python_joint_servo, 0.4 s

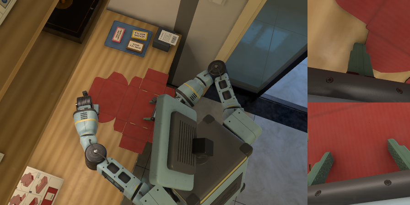R joints 101 38 -110 126 28 -60 77, 450 -74 18, 53 32 -78, 51 -86 0, 99. L joints 107 17 -106 48 100 -74 -10, 644 195 12, -1 -2 -100, -65 -76 3, 0. Torso joints 443. Base. Camera 118 323 1591, 21 -27 -94, -65 -75 7
right.servo_j([1.770, 0.662, -1.915, 2.194, 0.483, -1.051, 1.351])
right.gripper.move(0.099)
left.servo_j([1.875, 0.302, -1.855, 0.838, 1.748, -1.287, -0.183])
left.gripper.move(0.000)
torso.move(0.443)
base.move(0.000, 0.000, 0.000)

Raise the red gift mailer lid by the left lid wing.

right.servo_j([1.765, 0.659, -1.918, 2.185, 0.489, -1.044, 1.351])
left.servo_j([1.916, 0.315, -1.880, 0.878, 1.784, -1.296, -0.167])
